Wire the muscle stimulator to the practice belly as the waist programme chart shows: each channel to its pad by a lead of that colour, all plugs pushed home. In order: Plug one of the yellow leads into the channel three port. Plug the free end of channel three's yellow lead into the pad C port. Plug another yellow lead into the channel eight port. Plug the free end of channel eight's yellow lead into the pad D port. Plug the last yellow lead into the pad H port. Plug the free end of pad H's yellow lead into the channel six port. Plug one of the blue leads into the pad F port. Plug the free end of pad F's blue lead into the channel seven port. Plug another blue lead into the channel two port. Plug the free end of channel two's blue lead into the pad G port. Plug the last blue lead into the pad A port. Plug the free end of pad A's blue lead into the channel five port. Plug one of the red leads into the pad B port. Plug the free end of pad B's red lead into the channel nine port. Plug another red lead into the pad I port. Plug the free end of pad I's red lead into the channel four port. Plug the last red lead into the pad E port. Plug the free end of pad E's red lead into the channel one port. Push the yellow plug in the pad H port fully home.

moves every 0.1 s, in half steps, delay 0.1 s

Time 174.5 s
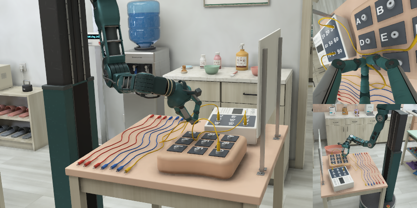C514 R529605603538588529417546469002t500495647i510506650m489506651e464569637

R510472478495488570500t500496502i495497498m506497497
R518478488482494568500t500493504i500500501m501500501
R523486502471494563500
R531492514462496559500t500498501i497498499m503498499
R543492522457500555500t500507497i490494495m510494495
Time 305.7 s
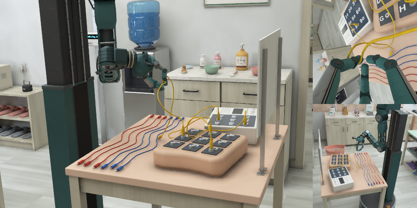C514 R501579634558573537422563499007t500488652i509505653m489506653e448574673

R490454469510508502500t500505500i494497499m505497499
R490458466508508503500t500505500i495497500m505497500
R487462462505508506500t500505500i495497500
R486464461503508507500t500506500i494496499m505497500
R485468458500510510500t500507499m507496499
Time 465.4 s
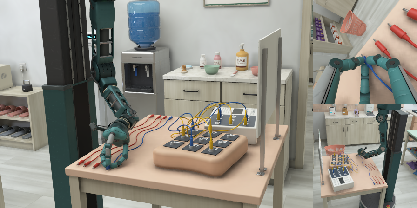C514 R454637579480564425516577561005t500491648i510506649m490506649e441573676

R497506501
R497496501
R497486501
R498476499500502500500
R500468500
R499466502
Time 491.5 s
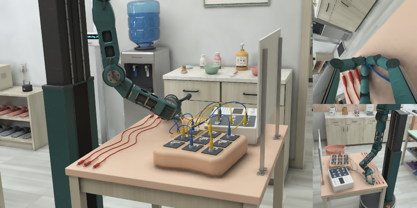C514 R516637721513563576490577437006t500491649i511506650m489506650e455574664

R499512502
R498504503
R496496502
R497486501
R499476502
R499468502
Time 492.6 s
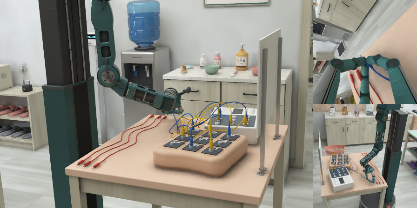C514 R516630721512564575489576436005t500492648i511506650m489506650e449574663

hold
hold
hold
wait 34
R502496497497500501500
R515480486483502503500
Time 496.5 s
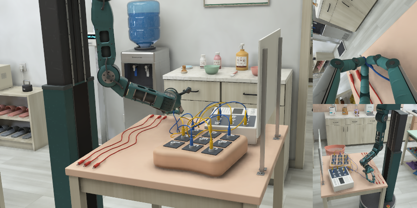C514 R516630721512564575489576436005t500492648i511506650m489506650e449574663

R529462472468502504500t500503499i489494494m511494494
R542446456455504508500t500503498i488493493m512493493
R549440444448506508500
R553438437448508508500t500501499
R554442436450506509500
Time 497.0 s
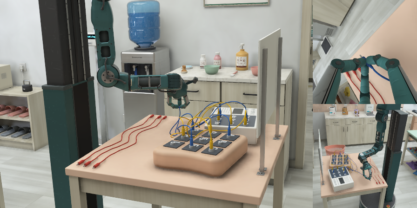C514 R525619710511587548484549415003t500494647i510506650m490506650e452574664

R554446433452504510500
R552448429456504511500
R549448427459504510500
R547448425460502509500
R545450424461502507500
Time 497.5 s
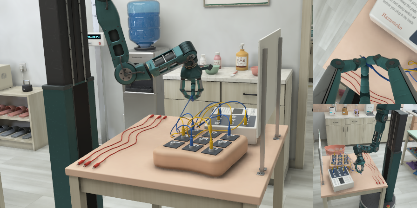C514 R539605690504599510477510403003t500494647i510506650m490506650e473571665

R545454424459504503500
R546458423455506498500
R546462423453506494500
R554470423452506496500
R560480425453506501500
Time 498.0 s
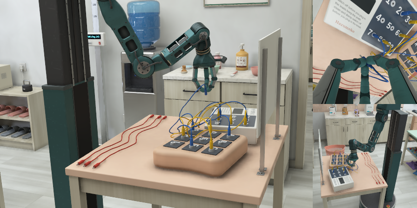C514 R551593669504596471472473408003t500494647i510506650m490506650e488565666

R569494429456504511500
R576510436460504519500
R571536447469504517500
R557560459476502510500
R534570475485500504500
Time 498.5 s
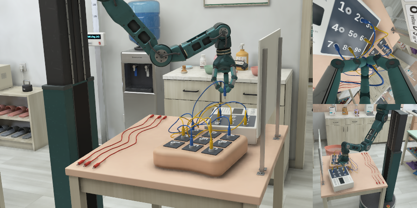C514 R568596651491579440473440425003t500494647i510506650m490506650e506553667

R517564490493498500500
R506558499
R502548501
R499530502
hold
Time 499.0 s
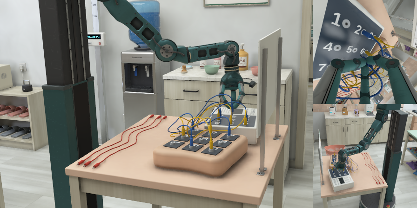C514 R572610648490576436474436428003t500494647i510506650m490506650e507552668

hold
R500500500500500500500
hold
hold
hold
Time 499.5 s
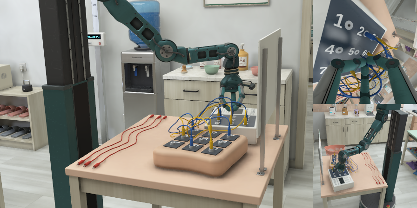C514 R572611648490576436474436428003t500494647i510506650m490506650e507552668

hold
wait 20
R499506502499496502500
R499510504499494504500
R501512503
R502508501
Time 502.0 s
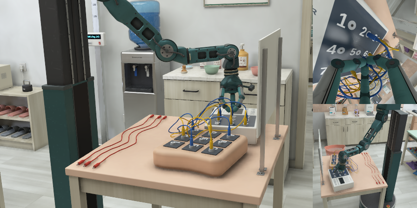C514 R572613649490576435477435428003t500494647i510506650m490506650e508551668

R500510500
R500508500
R500506500
R500506500
hold
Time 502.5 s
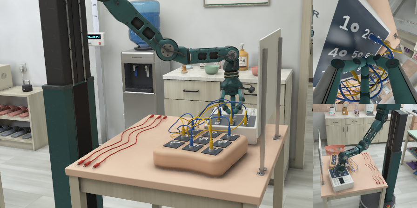C514 R572615649490576435477435427003t500494647i510506650m490506650e508551668

hold
Ri489494494
hold
hold
R498504499
R498506499
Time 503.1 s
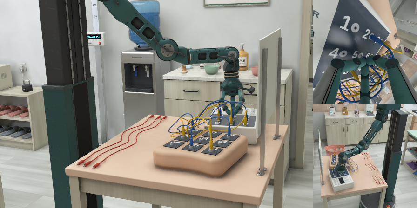C514 R572615649491576435477435427002t500494647i510506650m490506650e508551668

R499508497
R501510498
hold
R500508500
hold
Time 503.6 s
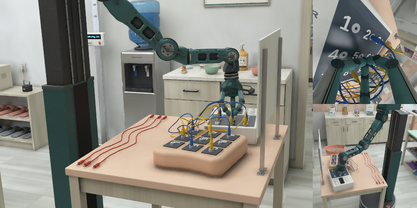C514 R572616648491575435477435428002t500494647i510506650m490506650e509551668

hold
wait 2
Rt500498501i492495495m508495495
Rt500493503i499499499m501499499
R499498494501496503500t500486505i507504502m493504502
R496488488502490508500t500487505i509505503m491505503
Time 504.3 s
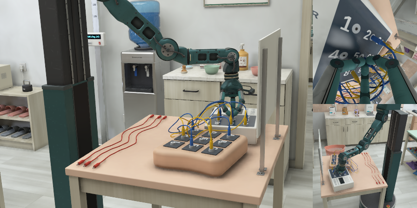C514 R572616648491575435479435427008t500488650i510506650m489506650e508551668

R495482482502488511500t500491503i510506503m490506503
R495480482502488511500t500500501i502501502m499501502
R497484486t500505500i497498500m504498500
R499492494501498503500m505497500
Rt500505500i495497500m505497500
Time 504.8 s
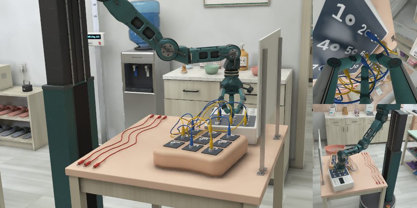C514 R571612645491576435489435425017t500484652i515509652m485509653e509550666

Rt500505500i496497500m505497500
Rt500505500i496498500m505497500
Rt500505500i495497500m505497500
Rt500505500i499500499m501499499
Rt500505500i500500499
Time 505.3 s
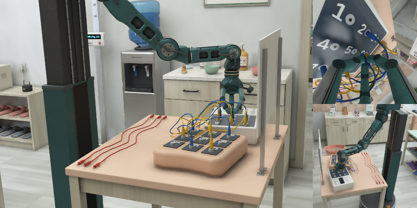C514 R571612645490576435489435425007t500491653i512507654m489507654e509550666

Rt500505500i500500499
R501502498t500505500
Rt500505500
Rt500504497i494497497m506497497
Rt500507496i490494495m510494495
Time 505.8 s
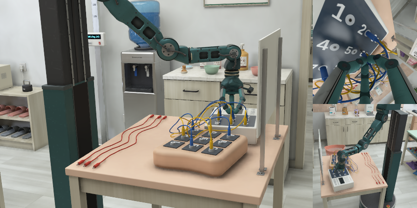C514 R571612645490576435489435425002t500497653i511507652m489506652e509550666

Rt500507495i489494494m511493494
hold
Rt500508496i489494495m512493494
Rt500509495i488493493m513493493
Rt500510495i487493493m514492492
Rt500510494i486492492m515492491
Rt500511494i485491491m516491491
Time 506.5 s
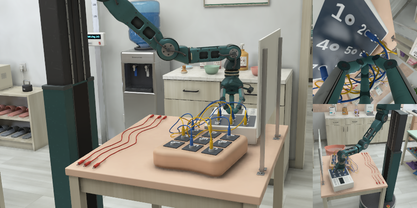C514 R571612645490576435489435425000t500498652i510506652m491505652e509550666

Rt500512493i484491490m517490490
Rt500513492i483490489m518490488
Ri482490488m519489487
Rt500514492i481489488
hold
